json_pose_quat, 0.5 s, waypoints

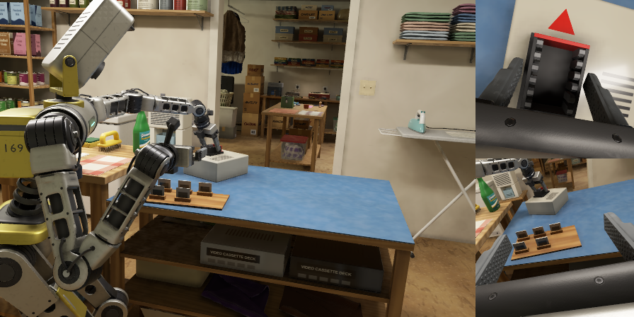R 356 -118 1046, 39 92 -7, 92 -39 1, 110. L 551 628 901, 37 31 -88, 65 -76 0, 73. Base. Camera 262 -1207 1280, 22 95 -22, 98 -21 5
{"right": {"position": [0.356, -0.118, 1.046], "rotation": [0.372, -0.608, -0.406, -0.572], "gripper": 0.110}, "left": {"position": [0.551, 0.628, 0.901], "rotation": [0.084, -0.909, -0.335, -0.234], "gripper": 0.073}, "base": [0.000, 0.000, 0.000]}

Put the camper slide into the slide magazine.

{"right": {"position": [0.356, -0.119, 1.046]}, "left": {"position": [0.525, 0.565, 0.937], "rotation": [0.101, -0.891, -0.374, -0.238], "gripper": 0.070}}
